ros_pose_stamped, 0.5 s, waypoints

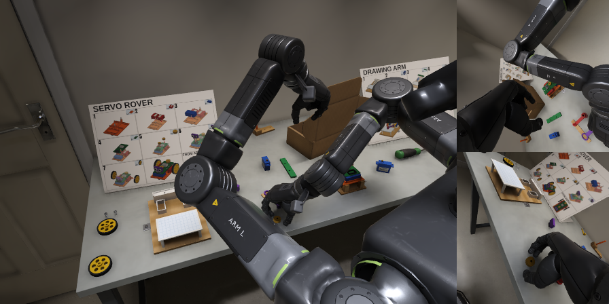R 407 10 15, 0 0 -100, 94 35 0, 36, tips 15 21 124, 24 73 125, 7 72 125, -10 40 66, -21 39 59. L 438 -91 302, 29 -8 -95, 26 97 0, 22, tips 15 -21 124, 16 -72 125, 6 -44 74, -10 -40 66, -22 -39 59. Base. Camera -22 424 667, 70 -42 -57, -54 -84 -4
right_pose: {position: {x: 0.4066, y: 0.0097, z: 0.0152}, orientation: {x: 0.572, y: 0.820, z: 0.000, w: 0.000}}
right_gripper: {position: 0.0361}
right_thumb: {thumb_x: 0.0150, thumb_y: 0.0213, thumb_z: 0.1241}
right_index: {index_x: 0.0241, index_y: 0.0727, index_z: 0.1254}
right_middle: {middle_x: 0.0066, middle_y: 0.0723, middle_z: 0.1252}
right_ring: {ring_x: -0.0096, ring_y: 0.0400, ring_z: 0.0665}
right_little: {little_x: -0.0214, little_y: 0.0390, little_z: 0.0591}
left_pose: {position: {x: 0.4378, y: -0.0909, z: 0.3015}, orientation: {x: 0.129, y: 0.980, z: -0.021, w: 0.152}}
left_gripper: {position: 0.0218}
left_thumb: {thumb_x: 0.0150, thumb_y: -0.0210, thumb_z: 0.1244}
left_index: {index_x: 0.0155, index_y: -0.0719, index_z: 0.1251}
left_middle: {middle_x: 0.0064, middle_y: -0.0437, middle_z: 0.0739}
left_ring: {ring_x: -0.0102, ring_y: -0.0401, ring_z: 0.0660}
left_little: {little_x: -0.0217, little_y: -0.0390, little_z: 0.0593}
base: {forward: 0.0000, left: 0.0000, turn_left: 0.000}

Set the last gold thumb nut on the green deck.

right_pose: {position: {x: 0.4075, y: 0.0094, z: 0.0151}, orientation: {x: 0.572, y: 0.820, z: 0.000, w: 0.000}}
right_gripper: {position: 0.0211}
right_thumb: {thumb_x: 0.0150, thumb_y: 0.0279, thumb_z: 0.1242}
right_index: {index_x: 0.0241, index_y: 0.0634, index_z: 0.1254}
right_middle: {middle_x: 0.0066, middle_y: 0.0630, middle_z: 0.1252}
right_ring: {ring_x: -0.0096, ring_y: 0.0401, ring_z: 0.0666}
right_little: {little_x: -0.0212, little_y: 0.0390, little_z: 0.0592}
left_pose: {position: {x: 0.4380, y: -0.0909, z: 0.3013}, orientation: {x: 0.129, y: 0.980, z: -0.021, w: 0.152}}
left_gripper: {position: 0.0222}
left_thumb: {thumb_x: 0.0151, thumb_y: -0.0208, thumb_z: 0.1244}
left_index: {index_x: 0.0155, index_y: -0.0711, index_z: 0.1251}
left_middle: {middle_x: 0.0064, middle_y: -0.0439, middle_z: 0.0740}
left_ring: {ring_x: -0.0102, ring_y: -0.0402, ring_z: 0.0658}
left_little: {little_x: -0.0215, little_y: -0.0389, little_z: 0.0592}
base: {forward: 0.0000, left: 0.0001, turn_left: 0.000}
